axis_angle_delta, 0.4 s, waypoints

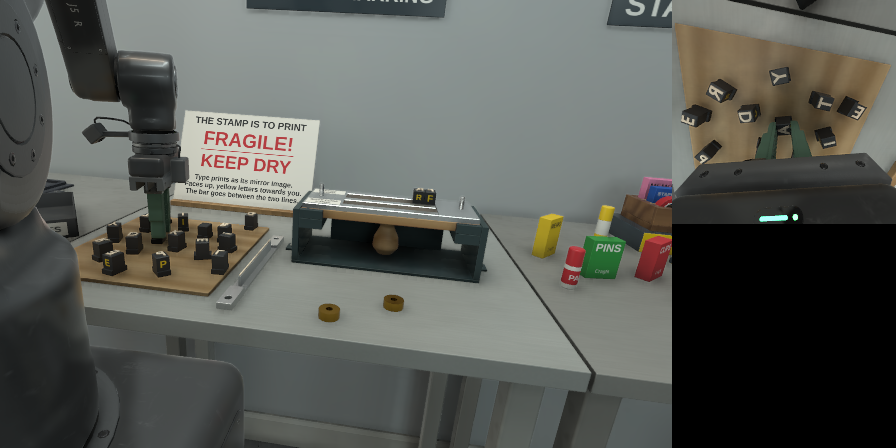R 517 122 24, 0 0 -100, 97 22 0, 18. Base. Camera -85 -207 251, 95 8 -31, 10 -99 6

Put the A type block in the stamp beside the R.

position: 0.1 -0.8 6.8; rotation: -0.02 0.01 -1.00 4.5; gripper: 1.2
